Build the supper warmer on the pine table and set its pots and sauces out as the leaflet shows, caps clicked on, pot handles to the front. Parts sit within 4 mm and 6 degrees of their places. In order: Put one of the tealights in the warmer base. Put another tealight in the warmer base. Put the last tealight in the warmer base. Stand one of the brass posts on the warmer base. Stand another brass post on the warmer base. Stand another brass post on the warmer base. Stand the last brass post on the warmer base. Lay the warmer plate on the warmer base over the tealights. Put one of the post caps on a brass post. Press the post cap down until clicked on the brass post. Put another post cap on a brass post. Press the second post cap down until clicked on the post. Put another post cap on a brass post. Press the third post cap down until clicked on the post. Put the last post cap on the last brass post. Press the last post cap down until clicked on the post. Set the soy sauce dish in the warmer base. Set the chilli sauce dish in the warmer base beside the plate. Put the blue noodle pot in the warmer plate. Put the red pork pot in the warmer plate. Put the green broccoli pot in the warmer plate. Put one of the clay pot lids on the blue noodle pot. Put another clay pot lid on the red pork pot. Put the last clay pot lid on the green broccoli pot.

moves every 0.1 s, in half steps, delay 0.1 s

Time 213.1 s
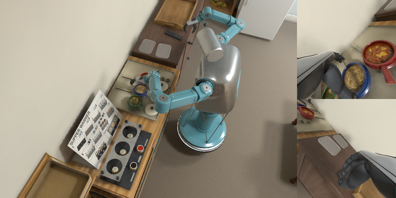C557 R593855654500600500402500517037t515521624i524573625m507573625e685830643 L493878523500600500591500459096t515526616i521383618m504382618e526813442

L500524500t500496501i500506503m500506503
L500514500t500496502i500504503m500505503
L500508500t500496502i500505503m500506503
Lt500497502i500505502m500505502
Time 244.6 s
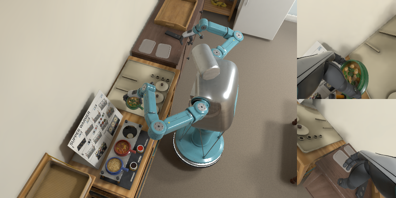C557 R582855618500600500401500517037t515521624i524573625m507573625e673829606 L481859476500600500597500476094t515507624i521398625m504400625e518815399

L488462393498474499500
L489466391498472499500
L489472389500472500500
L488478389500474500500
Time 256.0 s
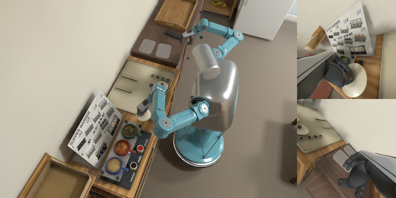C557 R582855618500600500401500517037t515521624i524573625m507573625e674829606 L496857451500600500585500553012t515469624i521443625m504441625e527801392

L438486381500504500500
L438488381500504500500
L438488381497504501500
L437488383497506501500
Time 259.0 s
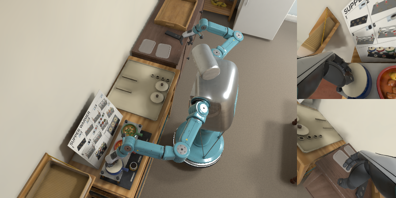C557 R582855618500600500401500517037t515521624i524573625m507573625e673830606 L455863369500600500590500543012t516469624i521443625m504441625e549823370

L500504500
hold
L500500500
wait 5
L500498500t501488496i499508497m500504498
Lt500496499i500503499m500502499
Lt500501500i500499500m500499500
L500496500t500501500i500499500
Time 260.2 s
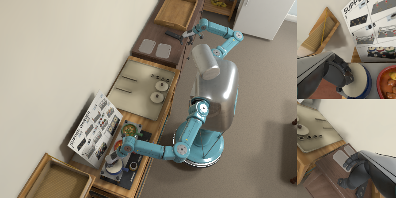C557 R582855618500600500401500517037t515521624i524573625m507573625e673830606 L455864369500600500590500543013t516469624i521442625m504441625e549823370

L500494500t500501500i500498500m500498500
L500490500t500502500i500498500m500497500
L500486500t500505500i500494500m500494500
L500482500t500511500i500487500m500489500
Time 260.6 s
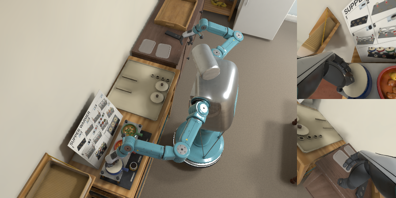C557 R582855618500600500401500517037t515521624i524573625m507573625e673830606 L455863369500600500590500543017t516471624i522440625m504438625e549823370

L500476500t500514500i500483500m500485500
L500470504t499517500i500481500m500483500
L510472522500502500500i500486500m500486500
L520478547500504500500
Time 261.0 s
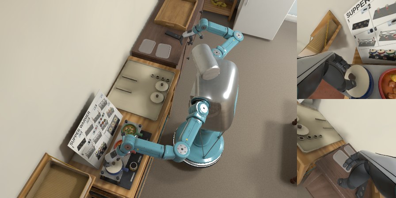C557 R582855618500600500401500517037t515521624i524573625m507573625e673830606 L455858369500600500590500543047t516485625i522423626m504423625e548822370

L535492578500506500500t500502500
L544504604500506500500
L553512619500508500500
L556514627500508500500
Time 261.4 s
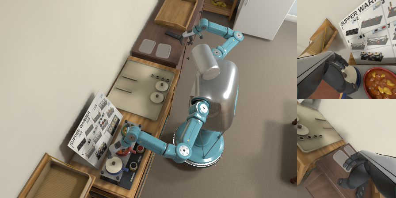C557 R582855618500600500401500517037t515521624i524573625m507573625e673830606 L461856384500600500592501540062t515492625i522415626m504415625e551823369

L557514630501510498500
L557514630501510498500
L557514630501510498500
L557514630503508499500e452472526
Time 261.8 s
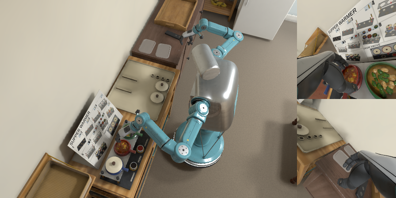C557 R582855618500600500401500517037t515521624i524573625m507573625e673830607 L471858407499600499594501535062t515492625i522415626m504415625e549822370

Re501494498 L557514630503508499500e443462538
L557512630501510498500e432456552
L555514629501510498500e425454567
L555514629501510498500
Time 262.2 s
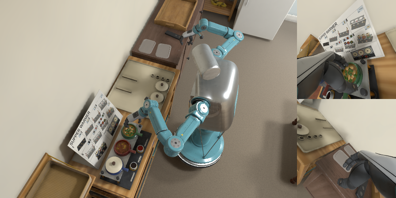C557 R582855618500600500401500517037t515521624i524573625m507573625e674829606 L484861437499600499596501528062t515492625i522415626m504415625e538815377

L558514628501508498500
L558514628501508498500
L563512626501510498500e432464627
L569512622501510498500e444470635
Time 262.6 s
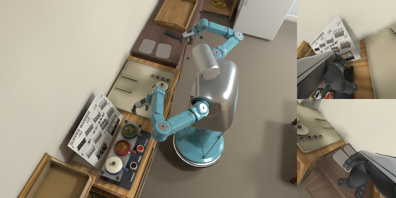C557 R582855618500600500401500517037t515521624i524573625m507573625e674829606 L495864464499600499598501522062t515492625i522415626m504415625e520807397

L575512619502510501500e456480643
L578514618503508499500e471486649
L577518615501508498500
L574526611501510498500e502494648
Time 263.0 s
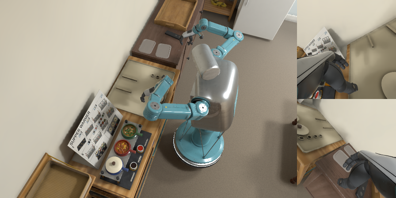C557 R582855618500600500401500517037t515521624i524573625m507573625e674829606 L510866490499600500599501515062t515492625i522415626m504415625e511802427

L563540593500508500500e513494629
L547552570500506500500e515508602
L527552541
L512542517
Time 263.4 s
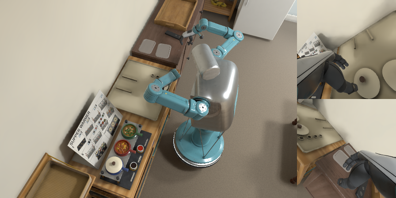C557 R582855618500600500401500517037t515521624i524573625m507573625e674829606 L523874509500600499599501510062t515492625i522415626m504415625e512802455

L505524504
hold
hold
hold
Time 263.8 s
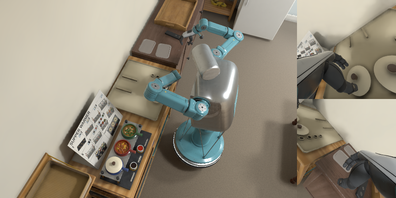C557 R582855618500600500401500517037t515521624i524573625m507573625e674829606 L525880512500600499600500510062t515492625i522415626m504415625e512806459

L498504499t500497500i499502500m500503500
L498510499t500495500i499505500m500505500
L498520499
L500528500t500496500i500505500m500505500
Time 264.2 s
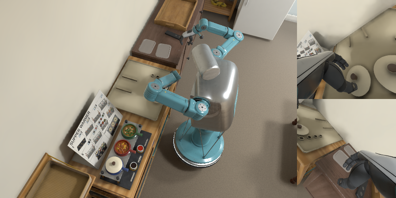C557 R582855618500600500401500517037t515521624i524573625m507573625e674829606 L525882511500600500600500510056t515489625i521418626m504418625e512806459

L500532500t500496500i500505500m500505500
L500530500t500496500i500505500m500505500
L500524500t500496500i500505500m500505500
L500516500t500496500i500506500m500505500
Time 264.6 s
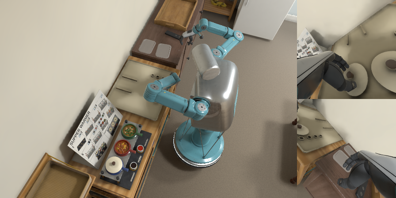C557 R582855618500600500401500517037t515521624i524573625m507573625e674829606 L525888512500600500600500510046t515484625i521424626m504424625e511810460

Lt500496500i500506500m500505500
Lt500496500i500506500m500505500
Lt500495500i500506500m500505500
Lt500495500i500506500m500505500
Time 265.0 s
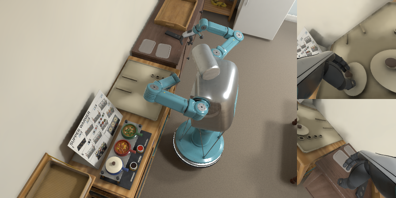C557 R582855618500600500401500517037t515521624i524573625m507573625e674829606 L525889512500600500600500510035t515480625i521431626m504430625e511812461

Lt500495500i500506500m500505500
Lt500495500i500506500m500505500
Lt500495500i500506500m500505500
Lt500494500m500505500
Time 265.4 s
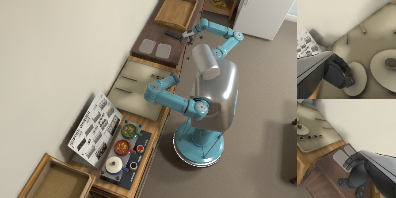C557 R582855618500600500401500517037t515521624i524573625m507573625e674829606 L525889512500600500600500510023t515474625i521438626m504436625e511812461

Lt500494500i500500499m500505500
Lt500494500m500505500
Lt500500499m500503500
Lt500493498i500506499m500502499
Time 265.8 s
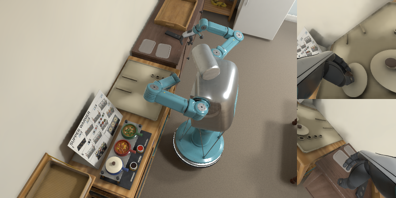C557 R582855618500600500401500517037t515521624i524573625m507573625e674829606 L525889512500600500600500510016t516470625i521439625m504440626e511812461

Lt500488496i500509498m500503498
Lt500491498i500506499m500502498
Lt500490498i500505499
L500492500t501488497i500507498m501504498
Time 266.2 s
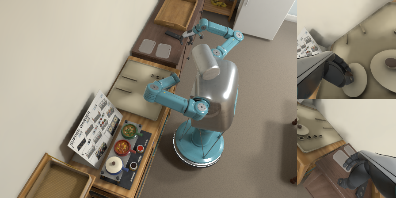C557 R582855618500600500401500517037t515521624i524573625m507573625e674829606 L525889512500600500600500510014t515469624i521441625m504440625e511812461

L500474500t501489497
L496450494t501489497i499508498e502462481
L490424484m500505498e503444464
L477408465t501487496i499508497m500506498e501436432
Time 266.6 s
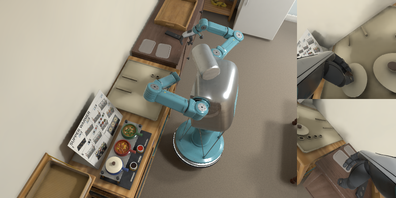C557 R582855618500600500401500517037t515521624i524573625m507573625e674829606 L524884511500600500600500510013t515469624i522442625m505440625e511808459

L460402439t502485496i499510497
L444412417t502484495i499510496m500506498
L432430400
L425452390
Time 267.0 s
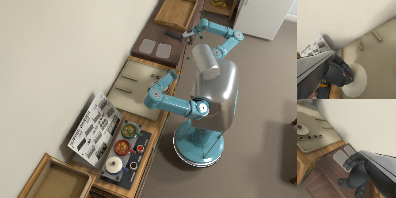C557 R582855618500600500401500517037t515521624i524573625m507573625e674829606 L515863497500600500600500510012t515468624i521442626m504440625e512797439

L423466385500500500500e534512341
Re497506501 L425478381e546524347
L430484380e557538357
L434488375e568550368
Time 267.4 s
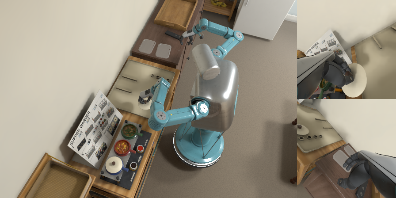C557 R582855618500600500401500517037t515521624i524573625m507573625e674829606 L500857473500600500600500509012t515468624i521442625m504440625e518799406

L438488372e576556383
L439490370e580560398
L439490370e580558418
L441490371
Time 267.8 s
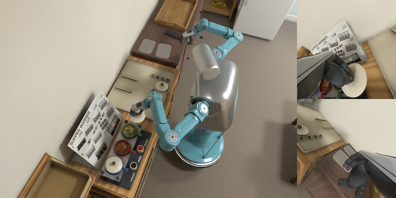C557 R582855618500600500401500517037t515521624i524573625m507573625e673830606 L487854446500600501600500509012t515468624i521442625m504440625e534810381

L442490372
L441490371
L441492371
L445500382
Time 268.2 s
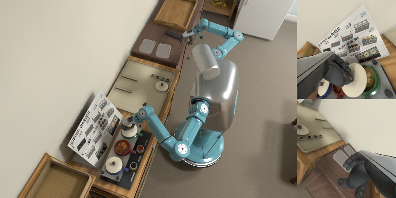C557 R582855618500600500401500517037t515521624i524573625m507573625e673829606 L475852419500600501600500510012t515468624i521442625m504440625e548820370

L452512399
L464524426
L480532458
L491526485
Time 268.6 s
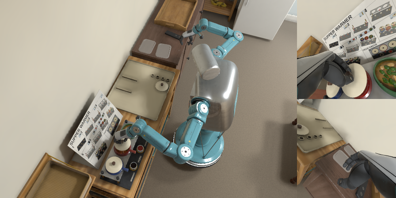C557 R582855618500600500401500517037t515521624i524573625m507573625e673829606 L466856400500600500600500510012t515468624i521442625m504440625e553824368

L499514497
hold
hold
hold
hold
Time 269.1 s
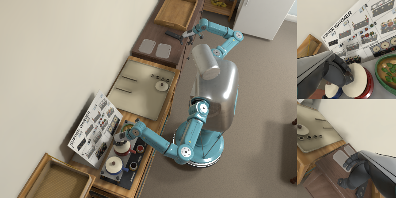C557 R582855618500600500401500517037t515521624i524573625m507573625e673829606 L465859399500600500600500510012t515468624i521442625m504440625e553825368

L501500498
L501504498
L500508500
L500510500
L500510500i500511496
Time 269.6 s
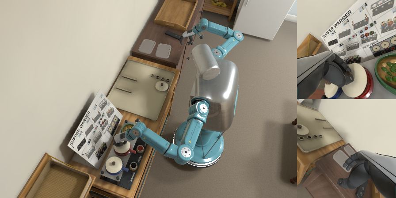C557 R582855618500600500401500517037t515521624i524573625m507573625e673829606 L465860399500600500600500510012t515468624i521442625m504440625e554825367

L500510500
L500510500
L500510500
L500508500
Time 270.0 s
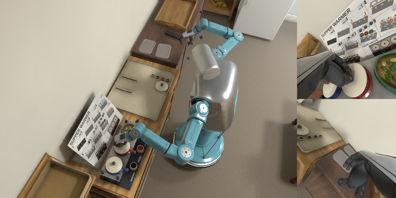C557 R582855618500600500401500517037t515521624i524573625m507573625e673829606 L465862398500600500600500510012t515468624i522442625m504440625e554825367

L500508500
L500510500
L500508500
hold
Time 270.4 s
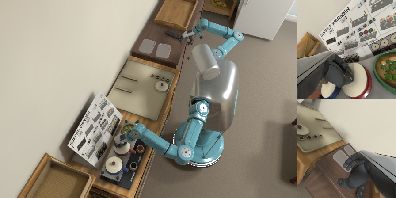C557 R582855618500600500401500517037t515521624i524573625m507573625e673829606 L465864398499600500600501510012t515468624i522443625m504441625e554826367

hold
Lt501492498i499505498m500503499
Lt500499500i500500501m500500501
L500502500t500501500i500499500m500499500
L502500501t500501500i500498500m500498500
L500496500t500502499i500498499m500498499
L500492500t500503500i500497500m500497500
L500486500t500508500i500490500m500491500
L500482500t500512500i500485500m500487500
